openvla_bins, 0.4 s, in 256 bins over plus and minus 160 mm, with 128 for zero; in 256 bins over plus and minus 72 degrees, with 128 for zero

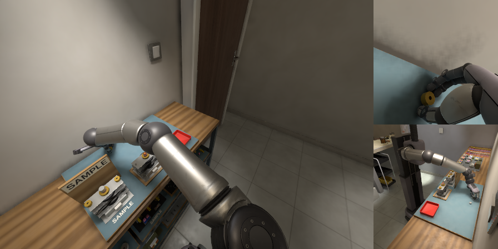R -389 120 686, 1 74 67, -35 -63 70, 25, tips 13 21 105, 20 58 105, 5 59 105, -8 34 55. Base. Camera 583, 0 -74 -67

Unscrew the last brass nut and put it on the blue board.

159 105 98 128 131 131 90 128 127 128 128 129 128 128 129 128 128 128 128 128 128 128
